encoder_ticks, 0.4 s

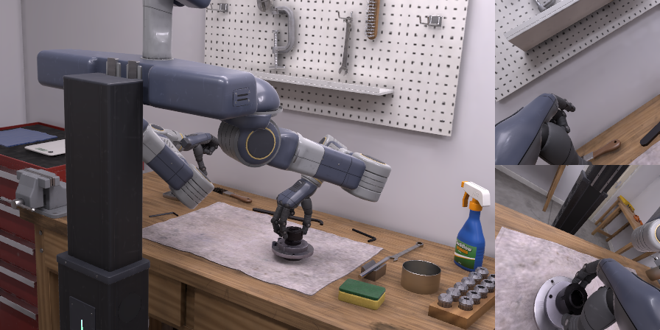R joints 27 71 -86 68 104 -101 -112, 433 -112 75, 0 -1 -100, -91 42 -1, 48, tips 17 14 124, 24 77 125, 6 78 125, -9 41 58, -22 40 52. L joints -24 46 80 94 27 -79 -70, 602 301 160, 58 -22 -79, -79 10 -61, 69, tips 15 10 123, 15 -104 124, 6 -43 75, -10 -41 67, -21 -39 59. Torso joints 678. Base. Camera -932 -956 677, 78 57 -26, 60 -80 4
2356,2853,1066,2821,3234,899,774,48,17,14,124,24,77,125,6,78,125,-9,41,58,-22,40,52,1775,2572,2957,3120,2350,1144,1256,69,15,10,123,15,-104,124,6,-43,75,-10,-41,67,-21,-39,59,678,0,0,2048

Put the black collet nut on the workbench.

2353,2854,1066,2819,3235,897,774,54,16,12,124,24,80,125,6,81,125,-9,39,60,-21,39,55,1776,2572,2957,3119,2350,1144,1256,69,15,10,123,15,-104,125,6,-43,74,-10,-41,67,-21,-39,59,678,0,0,2048
